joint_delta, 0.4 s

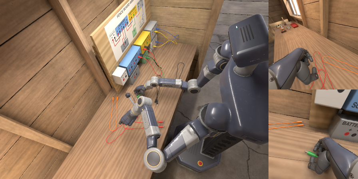R joints -19 28 2 67 -1 -51 39, 616 -9 -4, 10 43 -90, 97 -23 0, 10, tips 18 29 106, 18 65 107, 6 44 74, -10 41 65, -22 39 59. L joints 51 82 -94 103 37 -93 135, 555 280 179, 42 -13 -90, -29 -96 0, 11, tips 17 -29 107, 17 -65 108, 6 -43 74, -10 -41 66, -22 -39 59. Torso joints 637. Base. Camera 199 532 1047, 37 -46 -81, -88 -44 -16

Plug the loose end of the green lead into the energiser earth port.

R501499500500501500499493t500504500i501493500m500500500r500500500l501500499 L500500500500500500500499t500500500i500499500m500500499r500500500l500500499 B500500500
